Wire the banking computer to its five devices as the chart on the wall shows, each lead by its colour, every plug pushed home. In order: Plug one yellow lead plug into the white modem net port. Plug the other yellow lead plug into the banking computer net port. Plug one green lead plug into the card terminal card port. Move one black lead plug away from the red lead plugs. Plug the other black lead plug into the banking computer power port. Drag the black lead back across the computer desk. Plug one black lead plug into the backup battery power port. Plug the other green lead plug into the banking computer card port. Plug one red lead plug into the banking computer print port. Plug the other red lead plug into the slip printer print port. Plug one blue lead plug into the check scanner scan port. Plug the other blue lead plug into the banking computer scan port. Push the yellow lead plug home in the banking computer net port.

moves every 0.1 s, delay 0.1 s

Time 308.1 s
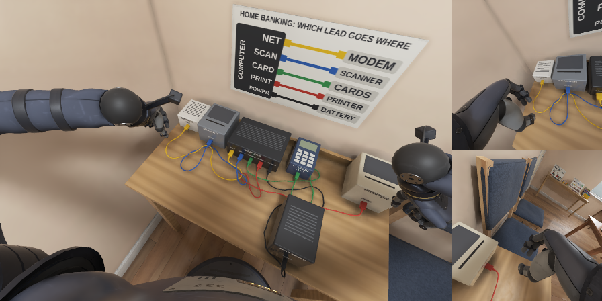C555 R615619297508599514587500450024t515527624i524567626m506566625r490540566l479539560e639553247 L451609354514599503523500403023t515473624i523434625m506434625r490460566l479461560e380547298 E509554

L483490499500508500500
L492496500
hold
hold
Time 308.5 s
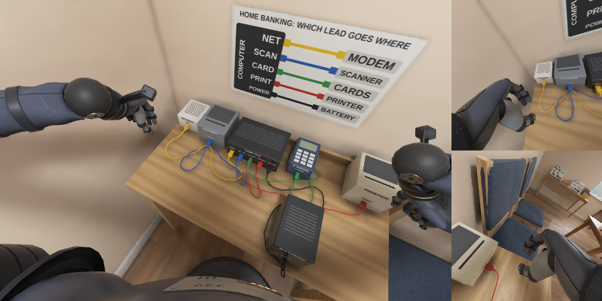C555 R615619297508599514587500450024t515527624i524567626m506566625r490540566l479539560e639553247 L444605354514599502513500401023t515473624i523434625m506434625r490460566l479461560e372547286 E509554

L500500500
L501500500t500501500i501498500m500498500
L505503500500498500500
L511508501500495500500m500499500
L521515502500490500500
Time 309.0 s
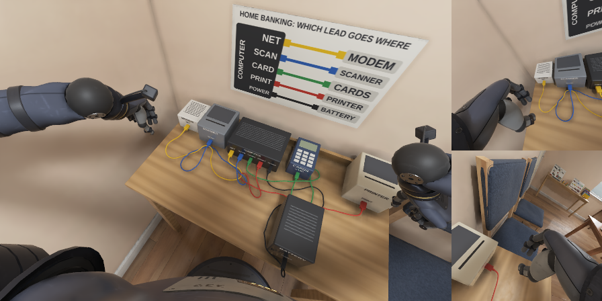C555 R615619297508599514587500450024t515527624i524567626m506566625r490540566l479539560e639553247 L445606354514599502514500401025t515474624i524433625m506433625r490460566l479461560e373547287 E509554

L530522504500485501500
L538527505500482501500
L543530505500480500500e552510555
L544531504500479500500e558516550
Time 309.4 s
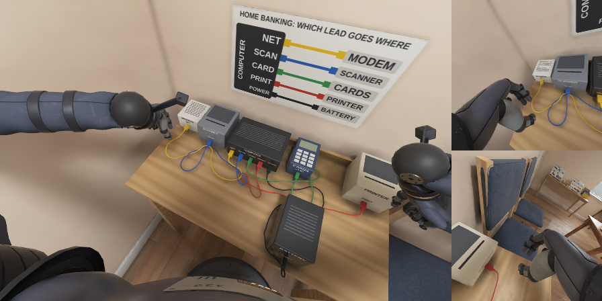C555 R615619297508599514587500450024t515527624i524567626m506566625r490540566l479539560e639553247 L458615355513599505534500406026t515474624i524432625m506433625r490460566l479461560e385549305 E509554

L544530504500478500500
L544531504500478500500
L544530505500479500500
R500500500 L544530505500479500500
